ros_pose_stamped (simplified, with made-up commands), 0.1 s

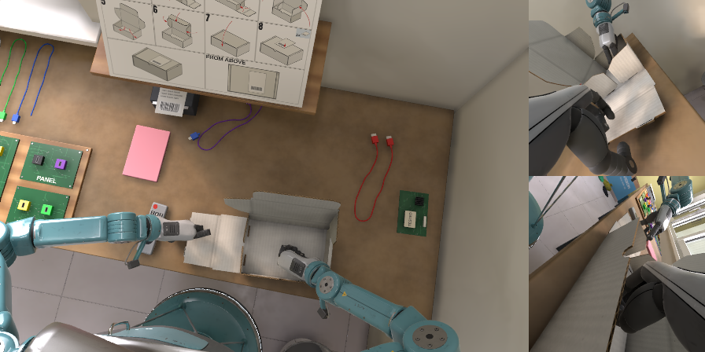R 377 -274 16, 37 -7 -93, 19 98 0, 0, tips 11 39 122, 22 45 121, 4 49 125. L 386 5 14, 4 -18 -98, -24 95 -19, 27, tips 16 -17 107, 16 -76 107, 6 -44 74. Base. Camera 292 -204 1286, 22 3 -98, 14 -99 0
right_pose: {position: {x: 0.3769, y: -0.2741, z: 0.0163}, orientation: {x: 0.093, y: 0.977, z: -0.018, w: 0.192}}
right_gripper: {position: 0.0000}
right_thumb: {thumb_x: 0.0113, thumb_y: 0.0389, thumb_z: 0.1221}
right_index: {index_x: 0.0215, index_y: 0.0450, index_z: 0.1212}
right_middle: {middle_x: 0.0043, middle_y: 0.0494, middle_z: 0.1249}
left_pose: {position: {x: 0.3861, y: 0.0049, z: 0.0139}, orientation: {x: -0.123, y: 0.988, z: -0.093, w: 0.011}}
left_gripper: {position: 0.0273}
left_thumb: {thumb_x: 0.0158, thumb_y: -0.0175, thumb_z: 0.1066}
left_index: {index_x: 0.0162, index_y: -0.0758, index_z: 0.1075}
left_middle: {middle_x: 0.0061, middle_y: -0.0438, middle_z: 0.0741}
base: {forward: 0.0000, left: 0.0000, turn_left: 0.000}

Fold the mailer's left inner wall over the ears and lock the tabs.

right_pose: {position: {x: 0.3757, y: -0.2789, z: 0.0058}, orientation: {x: 0.094, y: 0.977, z: -0.021, w: 0.190}}
right_thumb: {thumb_x: 0.0125, thumb_y: 0.0409, thumb_z: 0.1211}
right_index: {index_x: 0.0237, index_y: 0.0555, index_z: 0.1262}
right_middle: {middle_x: 0.0044, middle_y: 0.0488, middle_z: 0.1246}
left_pose: {position: {x: 0.3871, y: -0.0020, z: 0.0059}, orientation: {x: -0.123, y: 0.988, z: -0.092, w: 0.011}}
left_index: {index_x: 0.0160, index_y: -0.0759, index_z: 0.1075}
left_middle: {middle_x: 0.0062, middle_y: -0.0438, middle_z: 0.0742}
base: {forward: 0.0001, left: -0.0001, turn_left: 0.000}
